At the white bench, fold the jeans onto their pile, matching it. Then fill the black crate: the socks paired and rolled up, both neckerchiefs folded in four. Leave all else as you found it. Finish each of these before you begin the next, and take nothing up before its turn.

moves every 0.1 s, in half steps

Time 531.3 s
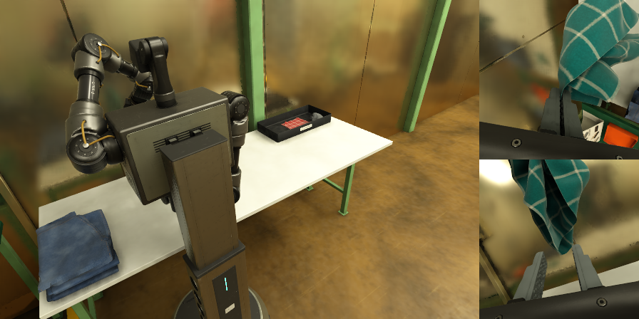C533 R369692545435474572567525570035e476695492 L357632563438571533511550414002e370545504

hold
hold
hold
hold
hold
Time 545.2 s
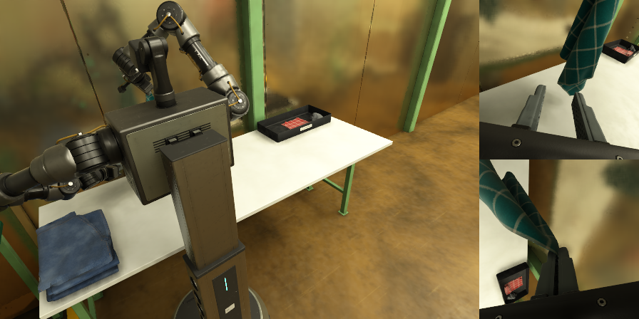C533 R384608579495571571426450545002e439527536 L352673528529528591595500469036e291631422

hold
hold
hold
hold
hold
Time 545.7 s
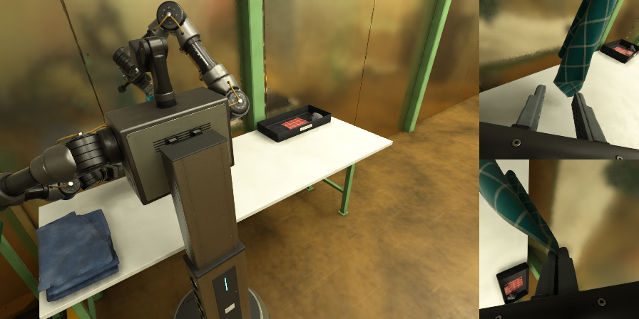C533 R384608579495571571426450545002e439527536 L352673528529528591595500469036e291631422

hold
hold
hold
hold
hold
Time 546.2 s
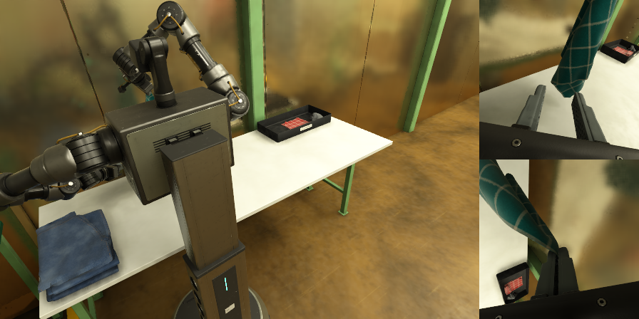C533 R384608579495571571426450545002e439527536 L352673528529528591595500469036e291631422

hold
hold
hold
hold
hold
